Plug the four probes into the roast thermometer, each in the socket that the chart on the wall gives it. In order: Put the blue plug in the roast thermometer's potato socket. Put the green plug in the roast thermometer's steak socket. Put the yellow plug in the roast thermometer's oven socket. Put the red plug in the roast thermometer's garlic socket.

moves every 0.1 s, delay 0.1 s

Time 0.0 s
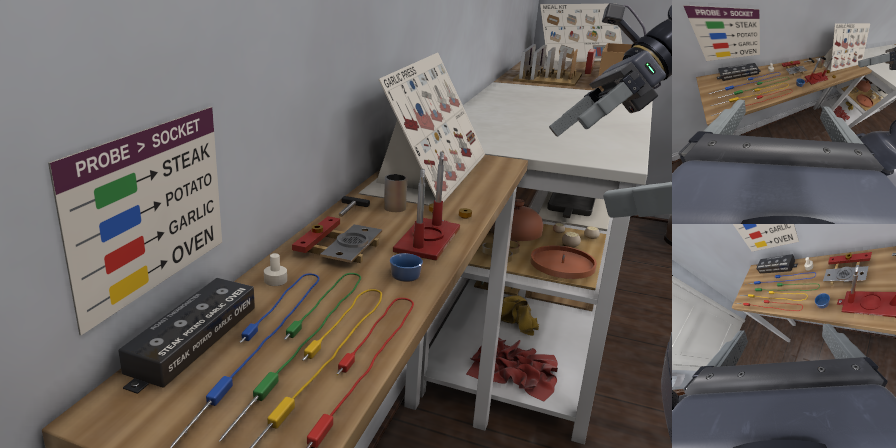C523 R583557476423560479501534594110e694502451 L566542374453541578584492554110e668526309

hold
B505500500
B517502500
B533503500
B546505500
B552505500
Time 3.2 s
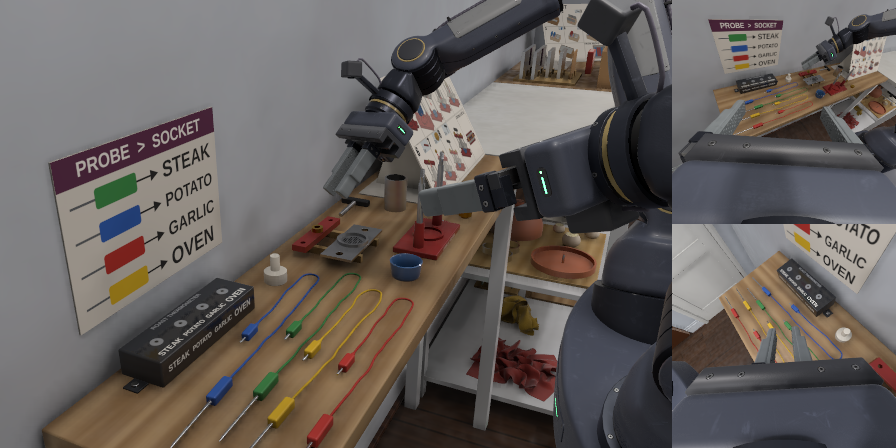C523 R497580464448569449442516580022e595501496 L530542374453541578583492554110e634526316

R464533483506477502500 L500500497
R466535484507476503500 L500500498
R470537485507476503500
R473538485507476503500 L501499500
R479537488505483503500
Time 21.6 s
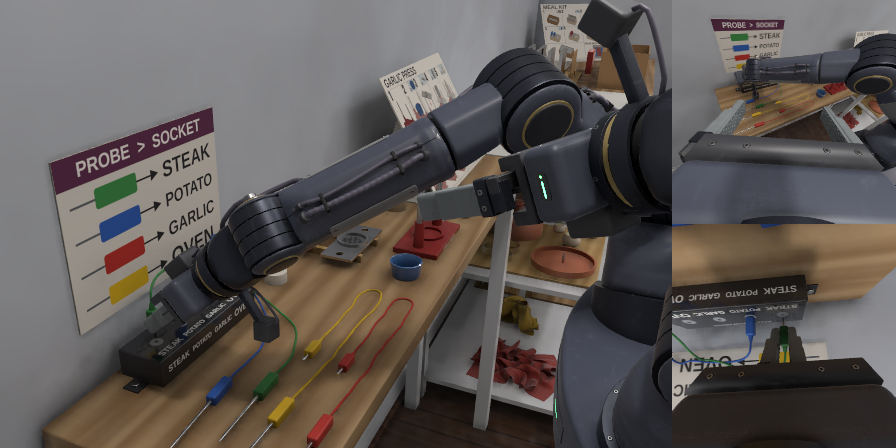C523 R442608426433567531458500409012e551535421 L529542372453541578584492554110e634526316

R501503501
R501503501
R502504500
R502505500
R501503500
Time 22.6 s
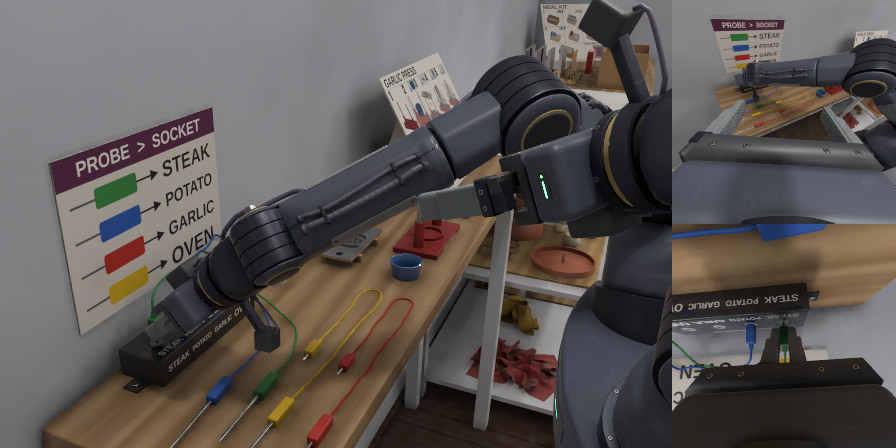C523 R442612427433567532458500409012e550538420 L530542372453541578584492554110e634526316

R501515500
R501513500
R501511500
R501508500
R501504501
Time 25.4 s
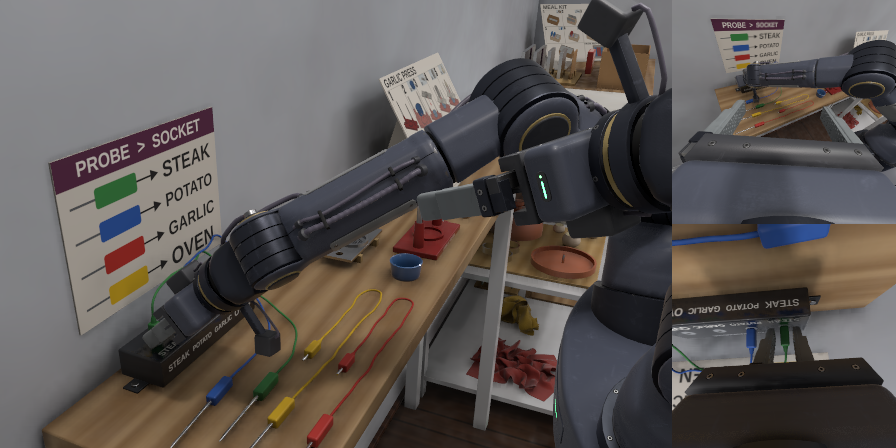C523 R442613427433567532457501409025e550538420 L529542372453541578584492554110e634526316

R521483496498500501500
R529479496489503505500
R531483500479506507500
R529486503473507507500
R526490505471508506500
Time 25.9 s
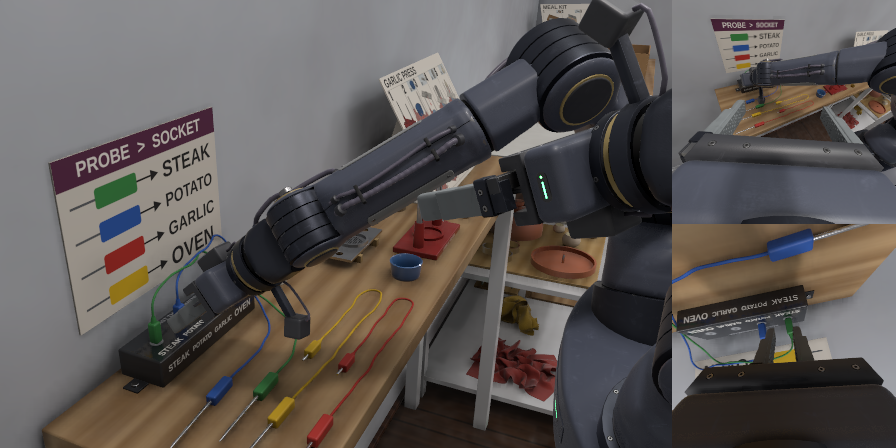C523 R453606425430567524454484412025e560526418 L529542372453541578584492554110e634526316

R524494505471508504500
R524495506471508502500
R523496508471508499500
R524498510471508497500
R524499510471508495500
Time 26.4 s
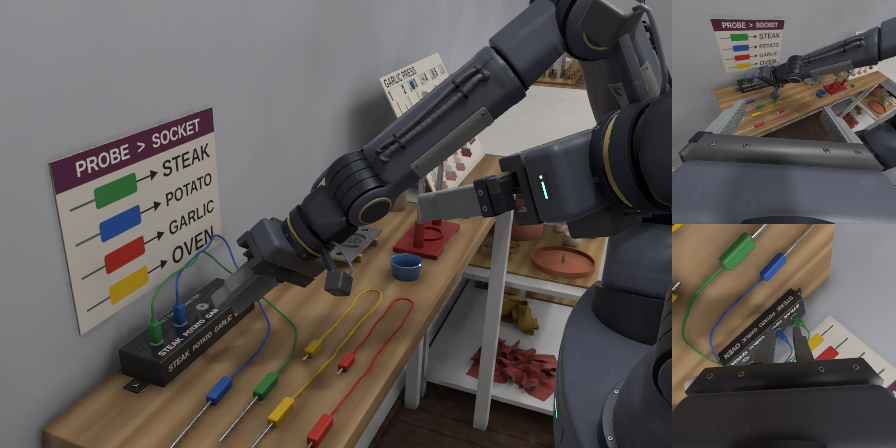C523 R466603428428569498445440442025e567510433 L529542372453541578584492554110e634526316

R524500510471508494500
R523501510473508492500
R524502511473508489500
R523503511473508487500
R522504511474508485500
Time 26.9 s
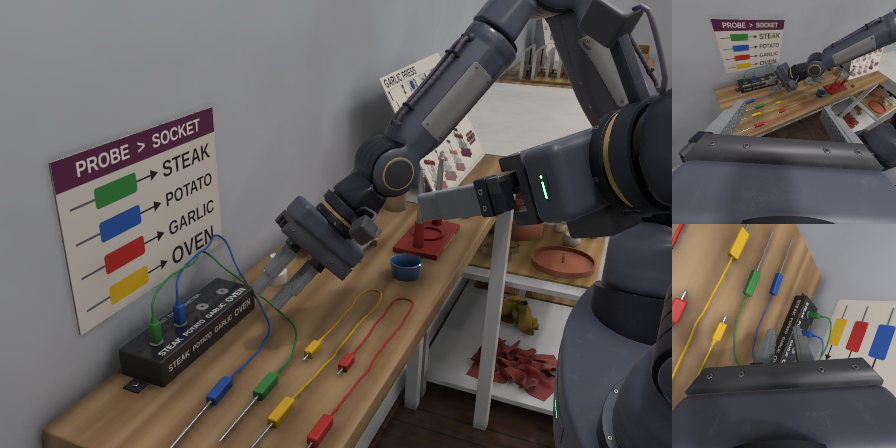C523 R478603433434570473430429486025e567506470 L529542372453541578584492554110e634526316

R521506510476509483500
R519507509477509482500
R518508508478509480500e504527547
R517509508479509478500
R515511506482509477500
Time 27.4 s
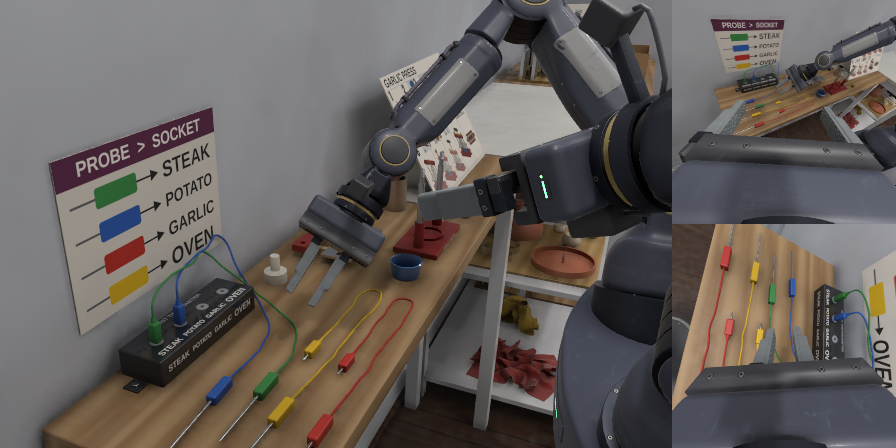C523 R489607439452571449412462530025e570520505 L529542372453541578584492554110e634526316

R513513504484508477500
R509514502489506482500
R506516500493505487500
R504510499
hold
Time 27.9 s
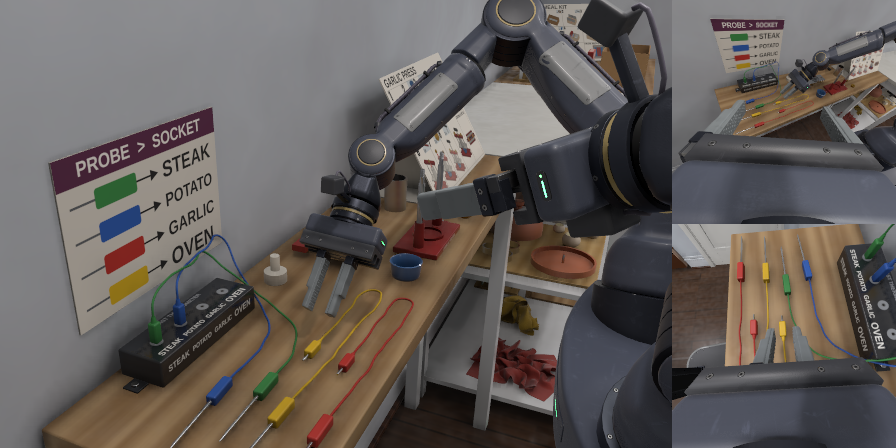C523 R494614440469572438411500545025e567527510 L529542372453541578584492554110e634526316

R501500500500500500500
hold
R500501500
R498505496500498500500
R497511492500497500500
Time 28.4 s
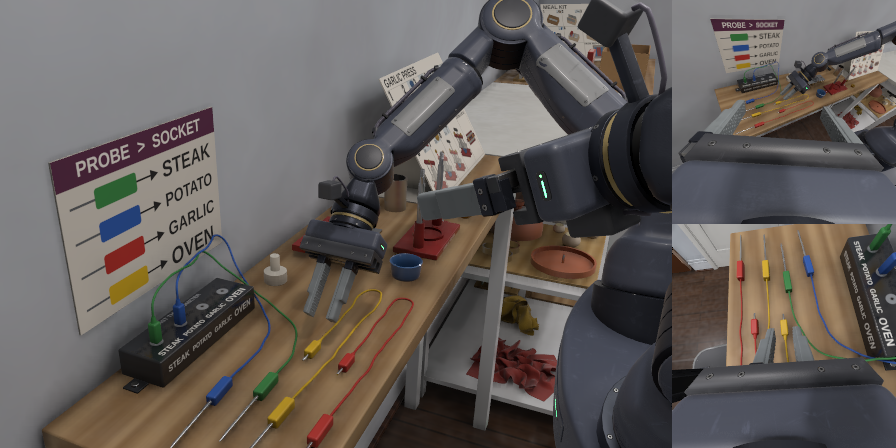C523 R494615440469572438411500545025e567527510 L529542372453541578584492554110e634526316

R496517489
R495519488
R496515490
R498509494
R500503499
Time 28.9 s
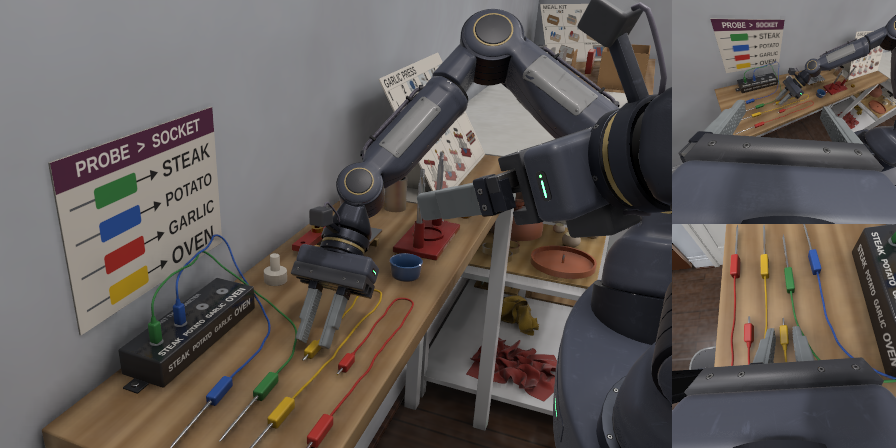C523 R492623434471572437410501543025e559534507 L529542372453542578583492554110e634526316

R501500500
hold
R501499500500500500475
hold
hold
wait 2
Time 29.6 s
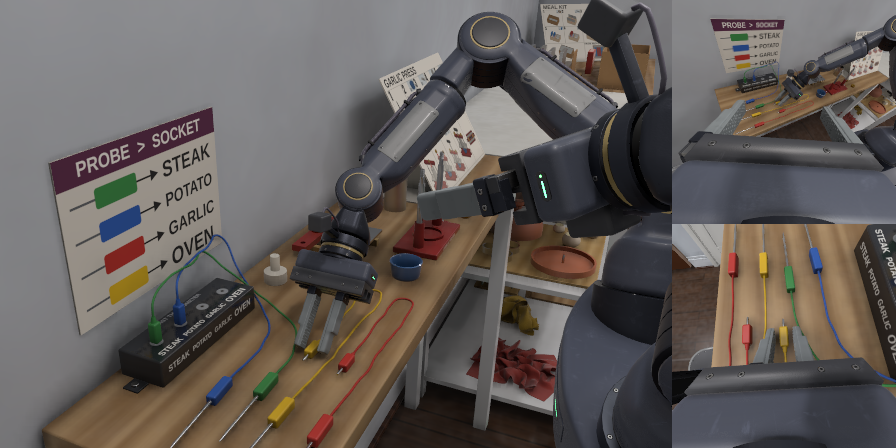C523 R491624434471572437410500543018e559534507 L529542372453541578584492554110e634526316

hold
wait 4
R500499499
hold
hold
hold
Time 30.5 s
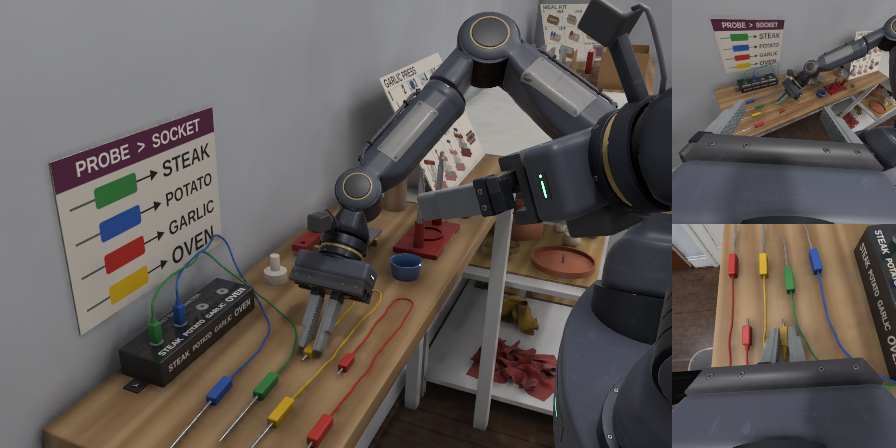C523 R491624434471572437410500543012e559534507 L529542372453541578584492554110e634526316

R499487501501499504500
R497475503504497508500
R495472505509494515500
R492476506513492521500
R490481508516491523500
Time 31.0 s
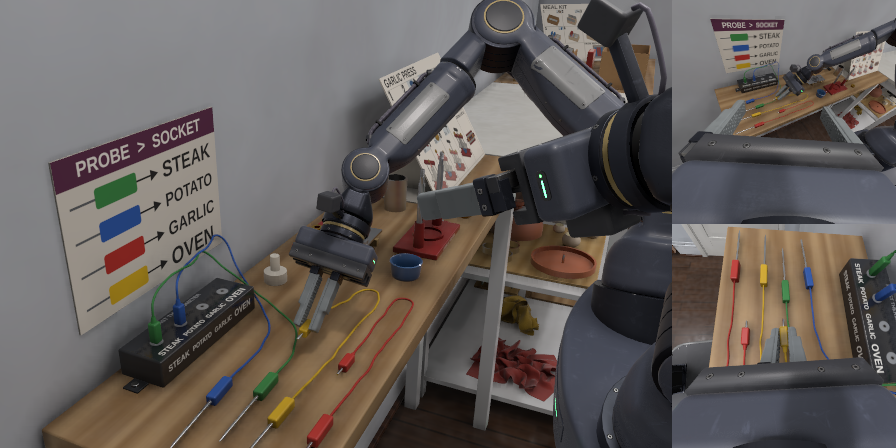C523 R489614436460572443409477534012e564526505 L529542372453541578584492554110e634526316

R489483509519490523500
R488485509521490522500
R487487510522491520500
R487489511524491518500
R486491512525491516500
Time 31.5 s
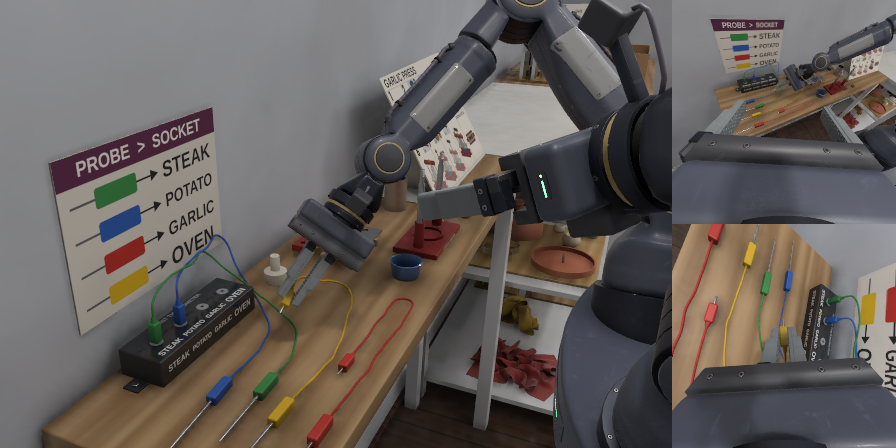C523 R482607440443572460421439505012e567516496 L529542372453541578583492554110e634526316

R485491513527491514500
R485492514528491512500
R486494513528491510500
R486496514529491508500
R485497514529492505500
